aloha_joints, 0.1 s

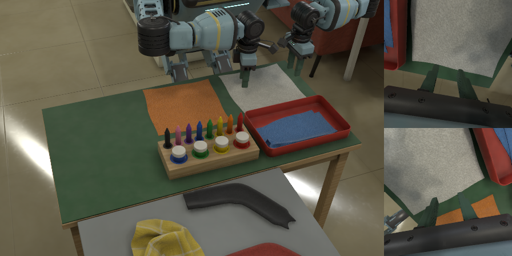R joints 134 20 -93 114 -83 87 22, 415 -31 840, 1 -1 -100, 95 -31 1, 41. L joints 124 45 -82 126 94 -96 -8, 415 165 839, 0 -1 -100, -100 0 0, 38. Torso joints 279. Base. Camera 1516 -652 1731, -69 27 -67, 36 93 1
[2.162, 0.780, -1.435, 2.207, 1.635, -1.668, -0.141, 0.35, 2.333, 0.350, -1.621, 1.997, -1.447, 1.520, 0.383, 0.37, 0.279, 0.000, 0.000, 0.000]

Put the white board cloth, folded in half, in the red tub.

[2.156, 0.791, -1.436, 2.252, 1.635, -1.664, -0.109, 0.35, 2.331, 0.347, -1.630, 2.034, -1.447, 1.503, 0.272, 0.34, 0.279, 0.000, 0.000, 0.000]
